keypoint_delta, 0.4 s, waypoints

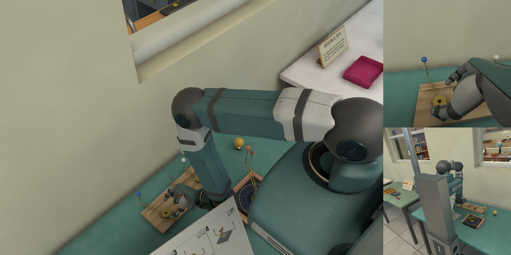R -112 998 532, -64 73 -24, -35 0 94, 34, tips 15 13 124, 15 81 126, 7 43 74. Base. Camera 1062, -3 74 67, 100 3 0

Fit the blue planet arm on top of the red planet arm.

R488536497498501508504501485t499508500i500489500m500500500
